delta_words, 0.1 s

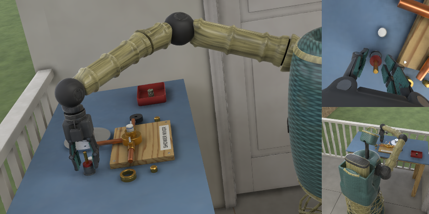R -333 659 1189, 0 100 -1, 100 0 2, 47. Base. Camera 702, -6 39 92, 99 15 0

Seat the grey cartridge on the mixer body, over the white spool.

R down 16 tipaway 0 B500500500
